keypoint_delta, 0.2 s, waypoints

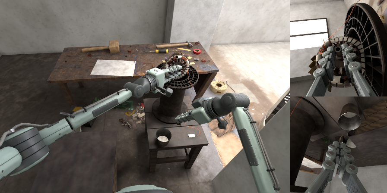R 144 528 386, -46 82 35, -64 -3 -77, 0. L 140 414 564, 74 14 66, -1 98 -20, 15. Camera 1091, 0 71 70, 100 0 0

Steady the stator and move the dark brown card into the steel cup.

R482541493500501498500501498 L499500501503485501502515495
